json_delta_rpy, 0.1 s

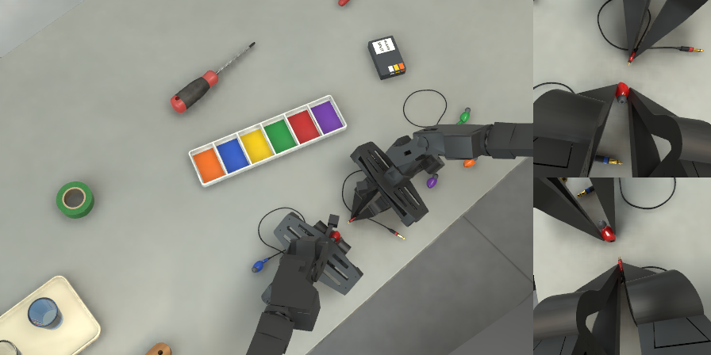R 445 -100 15, 3 55 -84, 100 4 6, 3. L 433 -40 13, 25 -51 -82, -96 -27 -13, 14. Camera 131 233 1240, 34 -18 -92, -54 -84 -4

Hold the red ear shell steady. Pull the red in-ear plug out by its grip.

{"right": {"position": {"x": -2.4, "y": -0.7, "z": 3.9}, "rotation": {"roll": 0.2, "pitch": 0.0, "yaw": 0.5}, "grip": 0.00}, "left": {"grip": 0.06}}
